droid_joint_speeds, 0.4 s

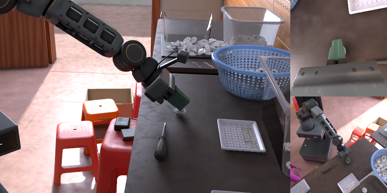R joints -52 43 82 141 -9 44, 488 525 37, 53 53 -66, 70 -72 -1, 0. Torso joints 272. Camera 1092 -147 463, -68 61 -42, 66 75 2

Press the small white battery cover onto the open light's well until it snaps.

[0.00, 0.03, -0.01, -0.09, 0.02, 0.09, 1.00, 0.000]
